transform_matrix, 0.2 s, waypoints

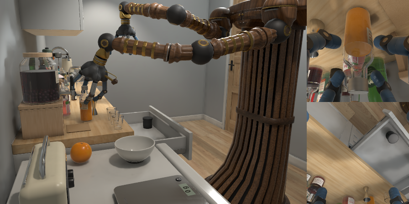R 693 -426 1230, 0 0 -100, 0 100 0, 195, tips 0 -110 179, 109 0 179, 0 109 179, -109 0 179. L 1009 19 1034, 36 -30 -88, -2 94 -33, 79, tips 0 49 179, 50 0 179, 0 -50 179, -49 0 179. Camera 1097 1228 1261, -33 -92 -22, -94 34 0
right matrix: -1.000 0.001 -0.002 0.693 0.001 1.000 -0.001 -0.426 0.002 -0.001 -1.000 1.230; gripper: 0.195; thumb: 0.000 -0.110 0.179; index: 0.109 0.000 0.179; middle: 0.000 0.109 0.179; ring: -0.109 0.000 0.179
left matrix: -0.932 -0.025 0.361 1.009 -0.142 0.943 -0.302 0.019 -0.333 -0.333 -0.882 1.034; gripper: 0.079; thumb: 0.000 0.049 0.179; index: 0.050 0.000 0.179; middle: 0.000 -0.050 0.179; ring: -0.049 0.000 0.179

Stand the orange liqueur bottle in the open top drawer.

right matrix: -1.000 0.001 -0.001 0.692 0.001 1.000 -0.001 -0.426 0.001 -0.001 -1.000 1.230
left matrix: -0.931 -0.025 0.363 1.008 -0.143 0.943 -0.301 0.018 -0.335 -0.332 -0.882 1.008
